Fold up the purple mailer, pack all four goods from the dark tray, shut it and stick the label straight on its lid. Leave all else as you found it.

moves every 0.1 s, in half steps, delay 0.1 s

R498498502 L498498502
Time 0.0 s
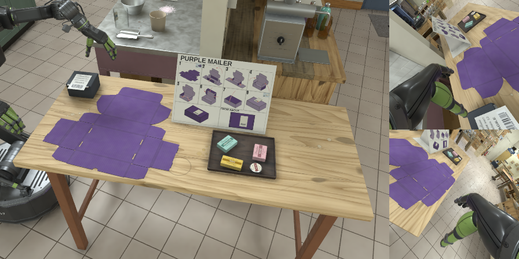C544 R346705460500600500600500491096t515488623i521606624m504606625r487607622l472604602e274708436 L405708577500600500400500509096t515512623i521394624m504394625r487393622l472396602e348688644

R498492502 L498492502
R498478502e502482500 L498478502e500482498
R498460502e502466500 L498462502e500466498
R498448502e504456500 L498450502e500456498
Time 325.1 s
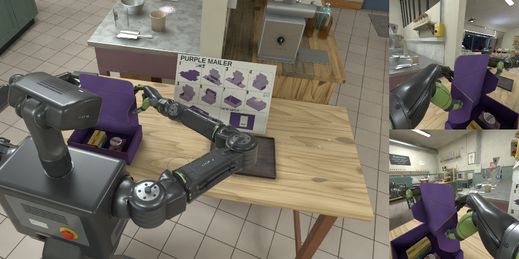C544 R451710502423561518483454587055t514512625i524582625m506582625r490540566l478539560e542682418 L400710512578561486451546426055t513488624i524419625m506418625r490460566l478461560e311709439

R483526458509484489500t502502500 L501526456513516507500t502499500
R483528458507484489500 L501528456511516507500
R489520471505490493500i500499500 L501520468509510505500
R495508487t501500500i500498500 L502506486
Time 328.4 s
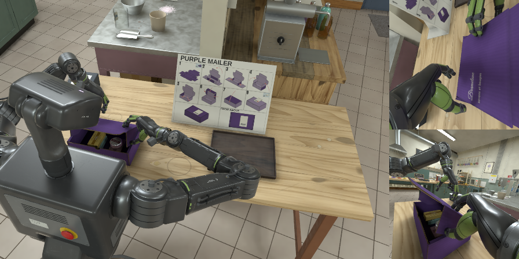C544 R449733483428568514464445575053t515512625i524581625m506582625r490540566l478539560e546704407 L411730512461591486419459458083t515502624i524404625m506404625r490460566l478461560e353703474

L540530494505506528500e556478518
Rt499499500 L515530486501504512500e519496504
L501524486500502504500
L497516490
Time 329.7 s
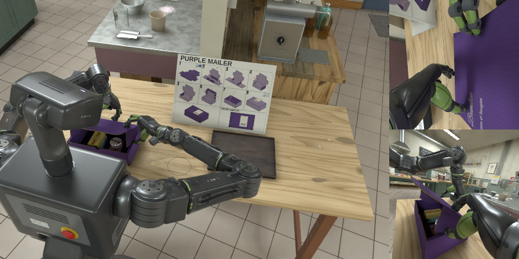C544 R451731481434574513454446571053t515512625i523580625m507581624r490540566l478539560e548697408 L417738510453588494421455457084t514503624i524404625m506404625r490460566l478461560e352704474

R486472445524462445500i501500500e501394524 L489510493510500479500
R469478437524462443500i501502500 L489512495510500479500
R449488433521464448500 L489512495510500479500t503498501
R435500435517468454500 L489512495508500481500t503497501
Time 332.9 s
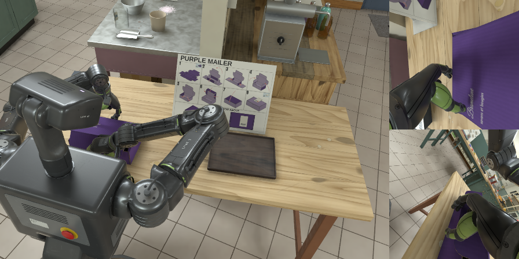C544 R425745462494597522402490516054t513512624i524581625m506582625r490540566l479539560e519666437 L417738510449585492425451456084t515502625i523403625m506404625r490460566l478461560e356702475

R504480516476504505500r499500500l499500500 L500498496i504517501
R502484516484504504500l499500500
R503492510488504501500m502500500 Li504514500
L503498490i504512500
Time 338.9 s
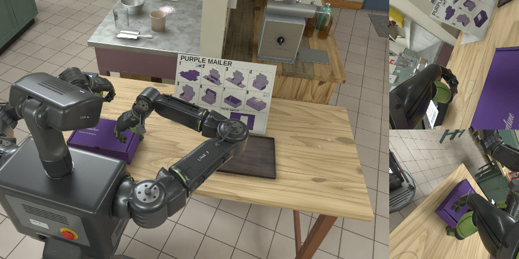C544 R460725471514598514401512512046t515516624i524578625m506578625r490540566l479539559e539679423 L419726527492596528437517424012t516462622i523435625m506435624r490460565l479461559e340710467

R567496525 L510496539520472484500i501500500m500500501
R521496506500504500500 L503498510508490495500i500501500
R498498498 L498498498
L498498496502500500500
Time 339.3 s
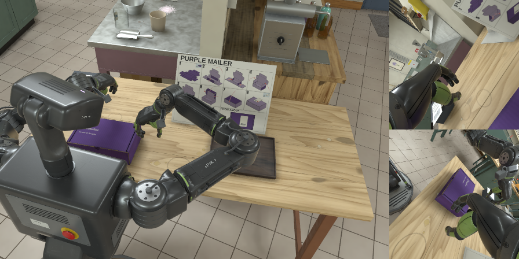C544 R469724475512599511402510518046t515516624i524578625m506578625r490540566l479539559e542680419 L420725532495593536449528419021t515471625i524435625m506435625r490460566l479461560e343712467

hold
hold
R532498513498506502500 L506496517509488493500
R565496527495514507500 L512496539519472486500
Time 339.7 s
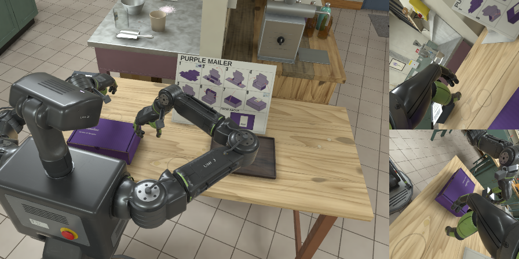C544 R471724476512599510402510519046t515516624i524578625m506578625r490540566l479539559e543681418 L420725534496592539452532418021t515471625i524435625m506435625r490460566l479461560e344713467

R599494540493520511500 L518496556528458479500
R620494548491524511500 L521494568533450474500
R624496547491526511500 L522494570535448472500
R613496544493524511500e507500489 L519492566533452474500
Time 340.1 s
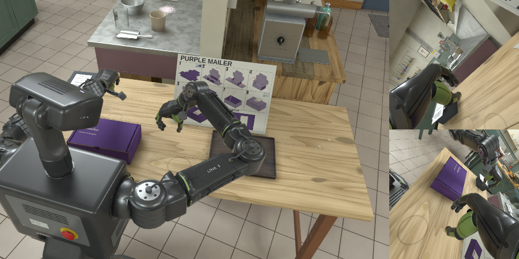C544 R495724486504600503406503535046t515516624i524578625m506578625r490540566l479539559e547684412 L424724549495582556489556418021t515471625i524435625m506435625r490460566l479461560e358721468

R584496533497518508500 L513494549526464481500e567512505
R554494520498514504500 L509494531519476488500e549502503
R525496507 L501494514511488493500e526500501
L498498502
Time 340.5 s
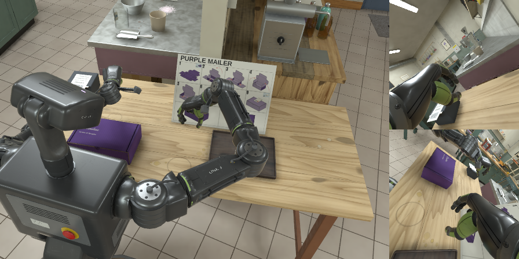C544 R508723491500600500410500544046t515516624i524578625m506578625r490540566l479539559e547683411 L426723557491575566510567426021t515471625i524435625m506435625r490460566l479461560e368723469

hold
hold
hold
R498498500
B498504502
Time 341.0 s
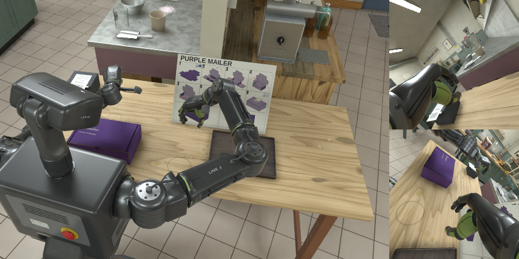C544 R508723491500600500410500544046t515516624i524578625m506578625r490540566l479539559e547683411 L426723557491574566510567426021t515471625i524435625m506435625r490460566l479461560e368723469

B493514507
L494496499500498500500 B486528514
B480540520
R483492496500500498500 B476547523
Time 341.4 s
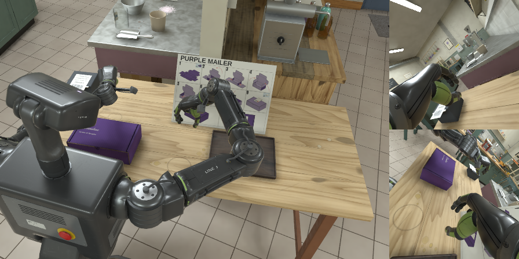C544 R497724492499600500409499542046t515516624i524578625m506578625r490540566l479539559e534683414 L414723556488574566512567427021t515471625i524435625m506435625r490460566l479461560e353723464

B476548524
B478543521
B484532516
B491518509
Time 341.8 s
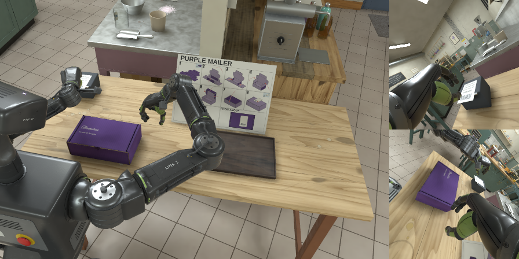C544 R465723492501600500407501536046t515516624i524578625m506578625r490540566l479539559e512683417 L378723550484574565518567428021t515471625i524435625m506435625r490460566l479461560e328723456

hold
hold
hold
hold
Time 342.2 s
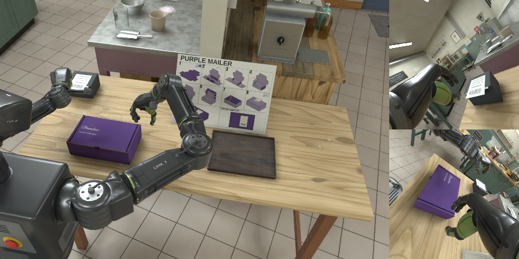C544 R463724492500600500406500535046t515516624i524578625m506578625r490540566l479539559e510683417 L376723549483574565518567428021t515471625i524435625m506435625r490460566l479461560e327723455

hold
hold
hold
hold
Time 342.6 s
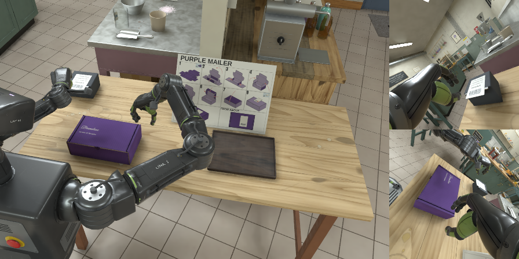C544 R462723492500600500406500535046t515516624i524578625m506578625r490540566l479539559e510683417 L374723549483574565518567428021t515471625i524435625m506435625r490460566l479461560e326723455

hold
hold
L496512498506510499500
L494530501512522501500
